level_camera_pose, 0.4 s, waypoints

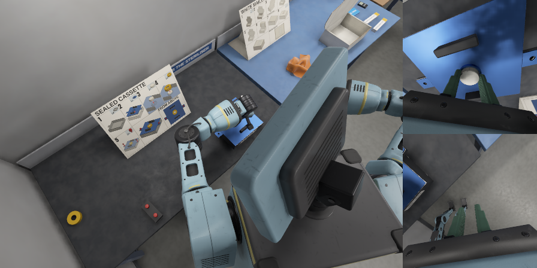R 485 929 511, 0 100 0, 98 0 20, 22. L 203 1015 563, -5 98 21, -99 -1 -17, 38. Base. Camera 1089, 2 91 42, 100 -2 0
R621732378500600500598500520022 L551754391495598521401499483038 B500500500

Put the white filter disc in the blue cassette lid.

L551754391495598521401499483078
